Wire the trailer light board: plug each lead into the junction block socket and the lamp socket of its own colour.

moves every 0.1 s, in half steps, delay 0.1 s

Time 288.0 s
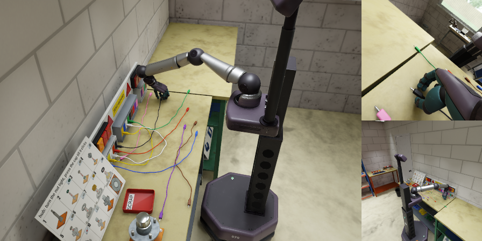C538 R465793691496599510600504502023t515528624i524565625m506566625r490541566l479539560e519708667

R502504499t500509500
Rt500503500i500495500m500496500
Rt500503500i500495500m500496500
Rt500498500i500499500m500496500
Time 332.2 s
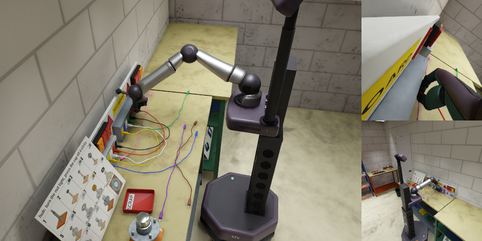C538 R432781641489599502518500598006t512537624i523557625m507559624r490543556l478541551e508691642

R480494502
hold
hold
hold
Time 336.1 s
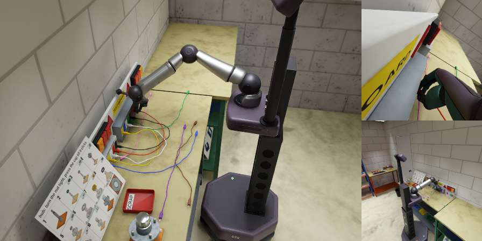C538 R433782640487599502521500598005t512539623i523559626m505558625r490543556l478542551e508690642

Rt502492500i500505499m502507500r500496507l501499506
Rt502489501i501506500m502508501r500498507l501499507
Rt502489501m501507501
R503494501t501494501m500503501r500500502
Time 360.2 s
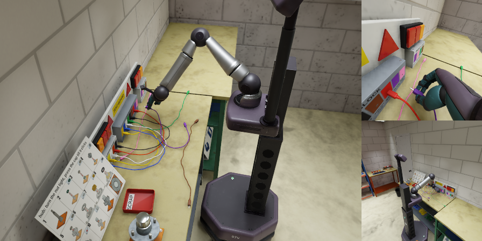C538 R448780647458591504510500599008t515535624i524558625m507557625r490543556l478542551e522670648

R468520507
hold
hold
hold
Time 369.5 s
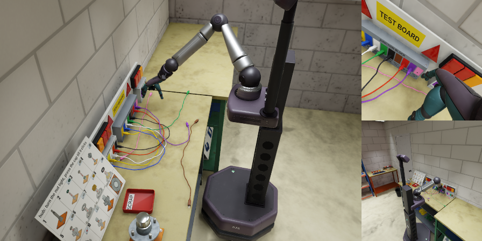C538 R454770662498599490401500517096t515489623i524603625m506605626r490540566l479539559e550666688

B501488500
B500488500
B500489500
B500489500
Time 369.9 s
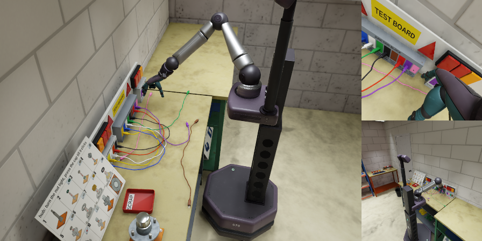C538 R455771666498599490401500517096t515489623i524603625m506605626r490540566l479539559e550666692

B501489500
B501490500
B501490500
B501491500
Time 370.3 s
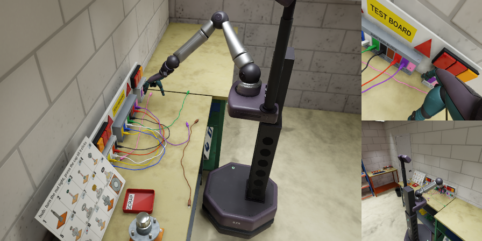C538 R455771670498599490401500517096t515489623i524603625m506605626r490540566l479539559e551666696

B500491500
B500492499
B500492499
B501493500
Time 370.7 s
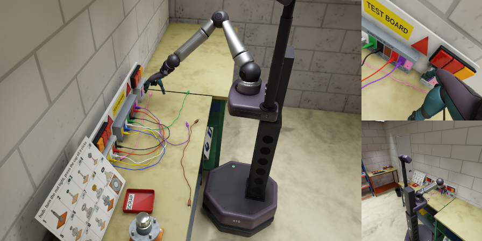C538 R456770674498599490401500517096t515489623i524603625m506605626r490540566l479539559e552666700

B501494501
B500495500
B500496500
hold
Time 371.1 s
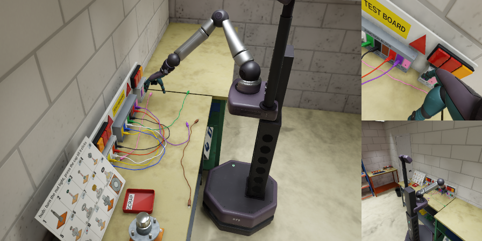C538 R457771676498599490401500517096t515489623i524603625m506605626r490540566l479539559e552666702

B500498500
hold
hold
hold
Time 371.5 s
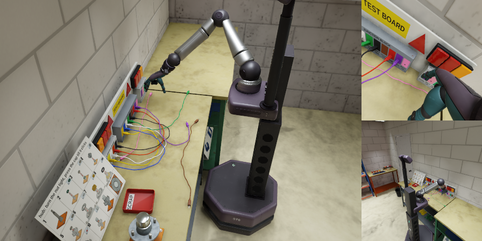C538 R457771677498599490401500517096t515489623i524603625m506605626r490540566l479539559e552666703

hold
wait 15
R504502519
R505504545
R506514590
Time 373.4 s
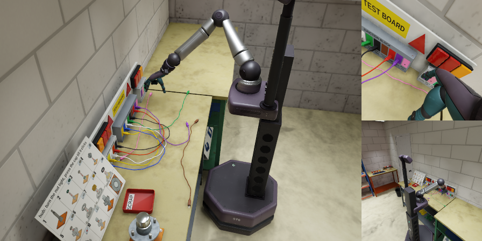C538 R457771677498599490401500517096t515489623i524603625m506605626r490540566l479539559e552666703

R510522624
R510542631
R510556617
R507556580
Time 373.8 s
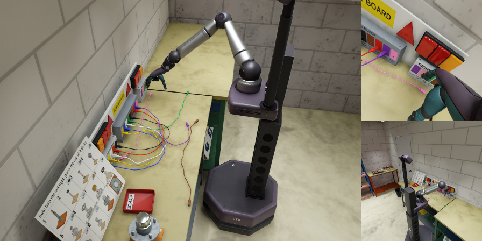C538 R458774694498599490401500517096t515489623i524603625m506605626r490540566l479539559e559673712

R504544551
R503524525
hold
hold
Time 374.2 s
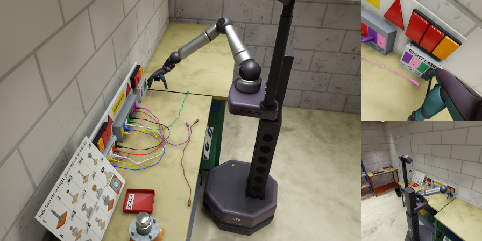C538 R459782705498599489401500517096t515489623i524603625m506605626r490540566l479539559e561682718

hold
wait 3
R502498496
hold
hold
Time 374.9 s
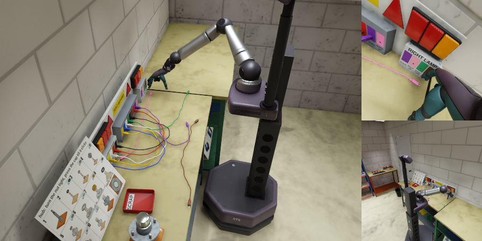C538 R459782705498599490401500517096t515489623i524603625m506605626r490540566l479539559e561683718

hold
R500506493500504500500
R496516488500506500500
R492530478500512500500
R490540478500514500500
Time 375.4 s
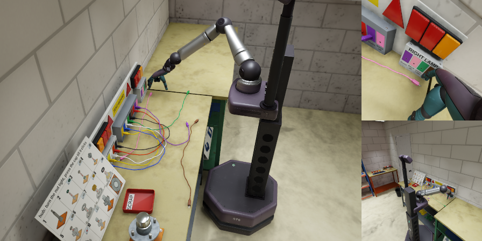C538 R458783704498599490402500518096t515489623i524603625m506605626r490540566l479539559e559682717

R491542480500512500500
R494538485
R497528492
R499520496t500510501i500495500m500495500
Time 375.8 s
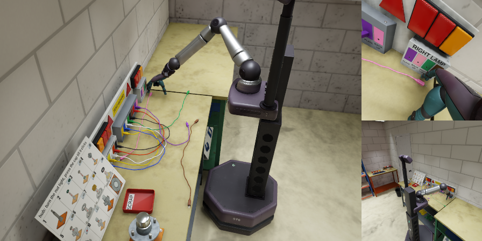C538 R457790701497599490403500525096t515489623i524603625m506605626r490540566l479539559e551680712

R502512499t500516501i500489500m500489500
R502506499t500515501m500489500
Rt500512500i500494498m500489500
Rt500513500i500492499m501488500
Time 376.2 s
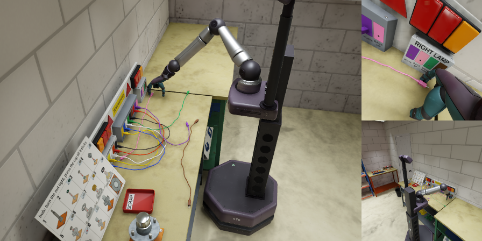C538 R456793701497599490403500525076t515503624i524592626m506595625r490540566l479539559e550682713

Rt500513500i500488500m501488500
Rt500512500i500487500m500488500
Rt500509500i500488500m500488500
Rt500509500i500488500m500487500
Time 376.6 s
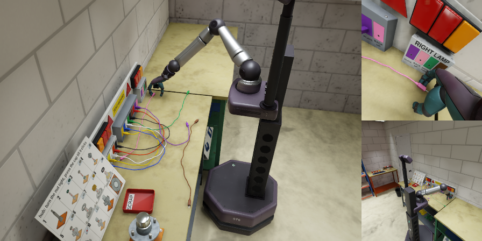C538 R456793701497599490403500525047t515518625i524580625m507580626r490540566l479539559e550682713

Rt500507500i500489500m500489500
Rt501510498i500495499m500494498r500500499l500500499
Rt500502500i500496500m500497500r500499500l500500501
Rt501510497i499494499m500494498r500500499l500500499
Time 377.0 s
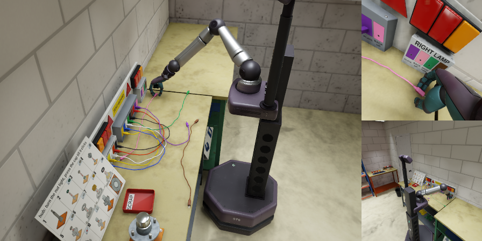C538 R456793701497599490403500525023t515529624i524567625m506566625r490540566l479539559e550682713

Rt499498501i500498501m500500501r500500501l500500501
hold
hold
Ri500501500
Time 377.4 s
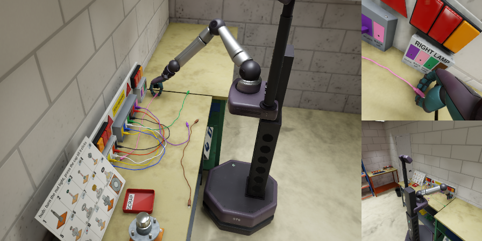C538 R456793701497599490403500525019t515530624i523564626m506565625r490540566l478539560e550682713

Rt500499500
hold
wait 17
R502500499500512500500
R502500499500524500500
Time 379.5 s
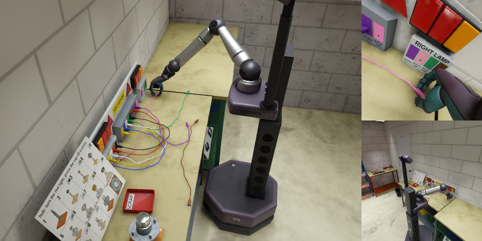C538 R456793701497599490403500525022t515528625i523565626m506566626r490540566l478539560e550682713

R500500500500538500500
R498498501500542500500
R498498501500540500500
R500498500501530502500
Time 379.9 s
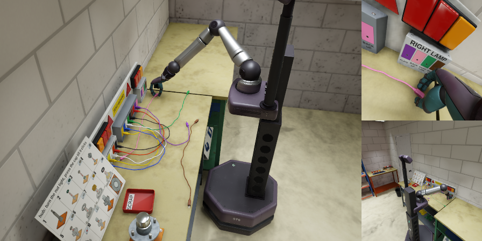C538 R456793701496599490410500543022t515528625i523565626m506566626r490540566l478539560e550684713

R502500499501520502500
Rt500506500i500494500m500494500
R502502499
Rt500506500i500494500m500494500
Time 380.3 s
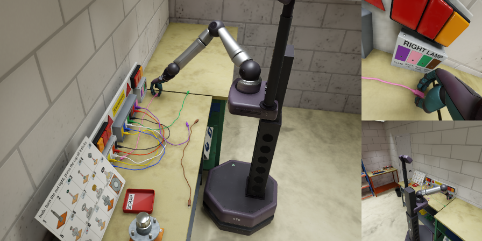C538 R456793701494599491415500553020t515529625i524564626m506564626r490540566l478539560e549685714

Rt500505500i500493500m500494500
Rt500500499i500493500m500494500
R503504498t501509497i499495498m499496498r500500499l501500499
Rt503528488i497489494m499489493r500500497l501501498
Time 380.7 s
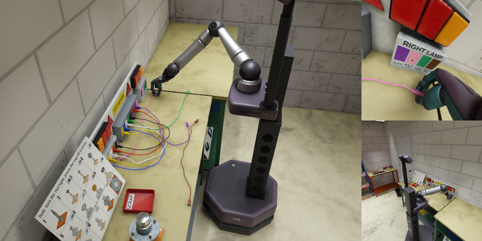C538 R456793702494599491416499554010t515533625i524557627m507558626r490540566l478539560e549685713

Rt506543477i496482490m498483489l501500497
Rt507545474i496479489m499480489r500500497l501500497
Rm496481489r500500497
R502500499r500500497l501500497
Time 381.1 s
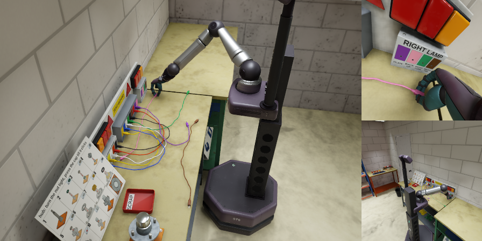C538 R456794701494599491416500553006t515535624i524556625m509557624r490540563l479539557e549685714

Rm498480489r500500497
Rr500500497l500500498
Rr500501497l500500498
hold
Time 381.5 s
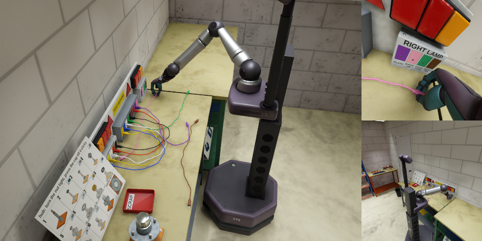C538 R456794701494599491416500553006t515536624i524556625m507557624r491540560l479539554e549685714

hold
R507488503r499501498l500501499
R515476511
R537464533
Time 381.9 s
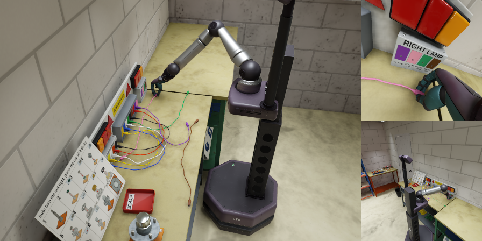C538 R457792702494599491416500554006t515536624i524556625m508558625r490541557l479540552e550684713

R559460557m497479488r500502499l500501499e561456511
R580468581500498500500e579458519
R593478596e586462519
R599486604e583466515
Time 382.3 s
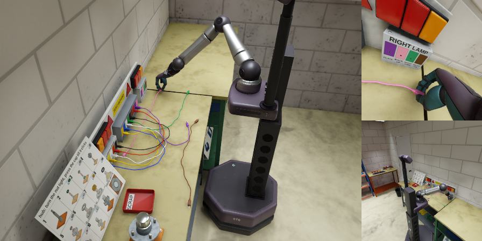C538 R465787711494599491415500553006t515536624i524557625m507558625r490543556l478541551e557679715

R603492607499496498500e579466509
R601496608e566464501
R602500605499496498500e539458486
R589502594500496500500e495446462
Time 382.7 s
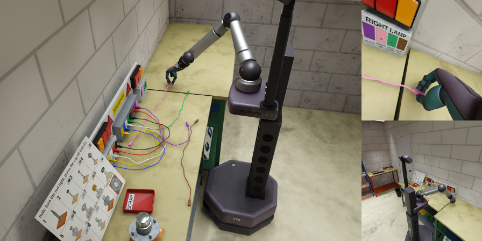C538 R482786728495599491414500551006t515536624i524557625m507558625r490543556l478541551e571673717

R577500583e453442443
R566496574e443452445
R573494578502498499500e459470462
R586496589e485490486
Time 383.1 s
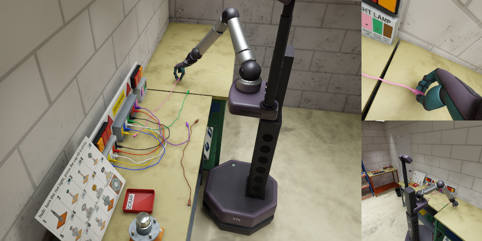C538 R494787742495599491413500550006t515536624i524557625m507558625r490543556l478541551e567665710

R598498603502496499500e503504505
R600500606e514516517
R601500608500496500500e520522525
R603500607500496500500e524530532
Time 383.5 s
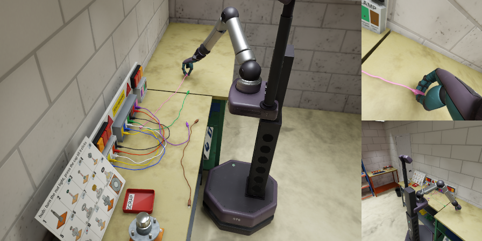C538 R509787759495599491413500549006t515536624i524557625m507558625r490543556l478541551e566664709

R603500607e527536535
R603500607e529542538
R597504601500498500500e530548540
R589512594e530554540
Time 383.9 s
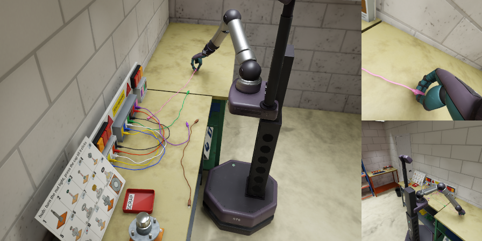C538 R527787779495599491412500547006t515536624i524557625m507558625r490543556l478541551e572671716

R575522577e526556538
R558532560t508542474i496478489l500501500
R539530539
R524524525
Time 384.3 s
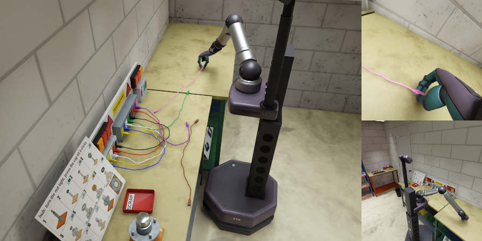C538 R537791789495599490411500546006t515536624i522557625m506558625r490543556l478542551e575678721

R514514513
Rt506541476i498475488
hold
hold
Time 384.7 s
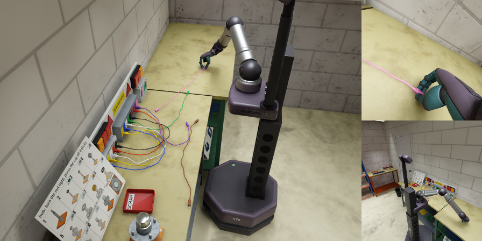C538 R540793792495599491411500546006t517537623i523559626m506557625r490543556l478542551e576682723

hold
R501498497t503536481i496479491m499483491
R501496497t501516494i498491497m499493497
Rt500499500i501500500m502501500
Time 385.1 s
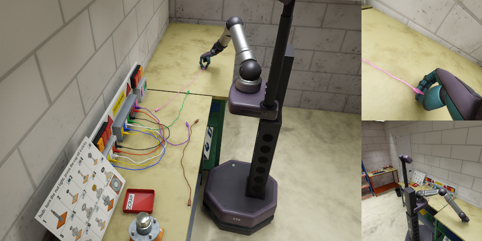C538 R540793792495599491411500546006t517537624i521559626m502556624r490543556l478542551e576682723

Rt500497500i502502500m504504501
Rt500496500i501504500m501505500
Rt499493500i500507500m501508500r500498504l501498502
Rt498494500i500504499m501505500r500499504l500499503
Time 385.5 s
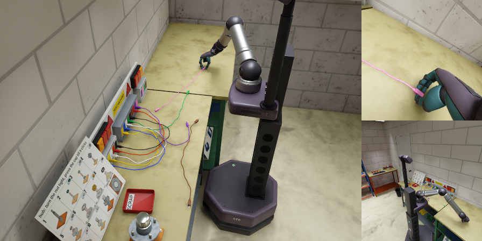C538 R540793792495599491411500546015t517532624i524563626m506561625r490543556l478542551e576682723

Rt498497500r500498507l501498506
Rl500499504
Rr500500503l500500502
Rr500500502l500500502
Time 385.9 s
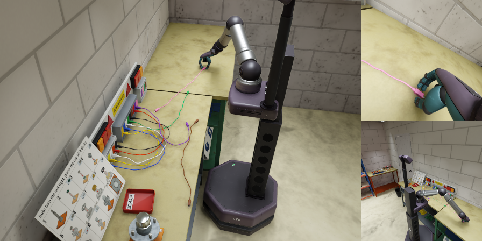C538 R539793792495599491411500546023t515528624i523566625m507565625r490541564l478540557e576682723

Rr500500502l501499502
Rl501499502
Rr500500501
R502488499l500500501
R501470497
R494440485
R482408464
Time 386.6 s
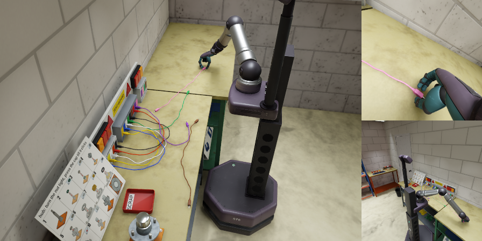C538 R540792792495599491411500546023t515528624i523566625m507565625r490541566l479539559e576681722

R463398433500502500500
R446406404500504500500
R431434380500506500500
R423462364500506500500e477418424
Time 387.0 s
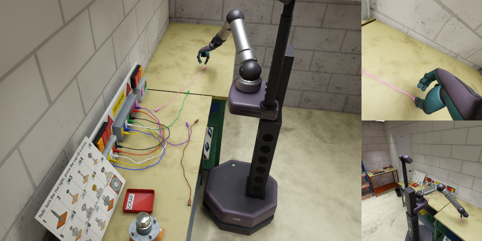C538 R533776782495600491412500548023t515528624i523566625m507565625r490541566l479539560e574663711

R420484356500508500500e479432432
R418496353498508501500e482444439
R418498353498510501500
R418500353500510500500
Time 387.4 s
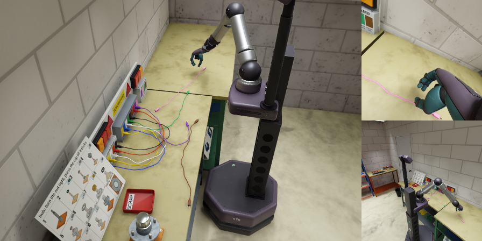C538 R521773762495599492414500551023t515528624i523566625m507565625r490541566l479539560e572655702

R425498363500508500500
R435500377499508498500e506480477
R446500394e473482465
R448502400499506498500
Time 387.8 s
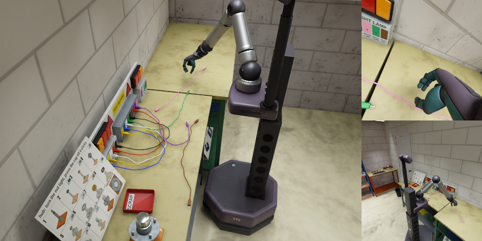C538 R508773739494599492417499556023t515528624i523566625m507565625r490541566l479539560e572649697

R442500394500506500500
R432498384500508500500
R428496375501510502500
R425496367501510502500
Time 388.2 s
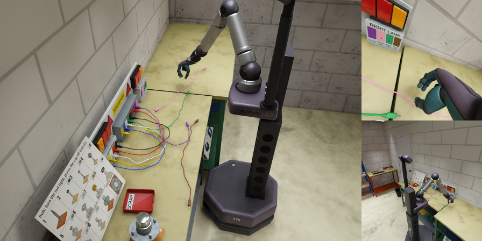C538 R497773720495599491419501559023t515528624i523566625m507565625r490541566l479539560e554645679

R421498360501510502500e414498350
R418498357500510500500e429506347
R417500355500510500500e440514342
R420500356500510500500e449524331
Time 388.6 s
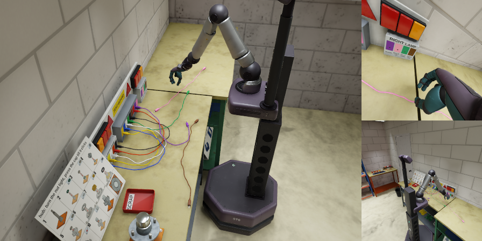C538 R486773701494599492422500563023t515528624i523566625m507565625r490541566l479539560e544645660

R418504357500508500500e457534328
R421510358500508500500e466544334
R427526373e468556355
R441544393
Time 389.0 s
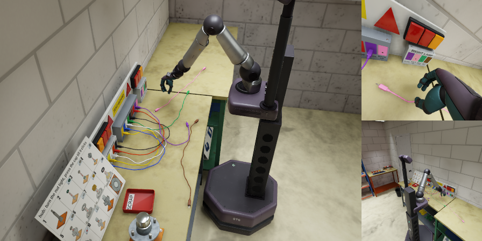C538 R473774678494600492426500567023t515528624i523566625m507565625r490541566l479539560e536650634

R459550426501502502500
R474542452
R487526475
R495512489498500501500
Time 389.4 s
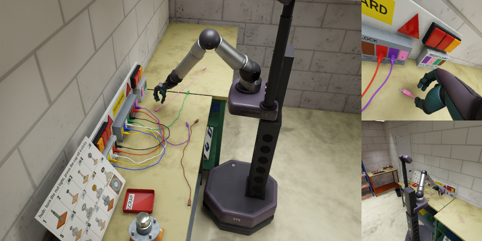C538 R464781663493600493427500568023t515528624i523566625m507565625r490541566l479539560e531659617

hold
hold
R503498501
hold
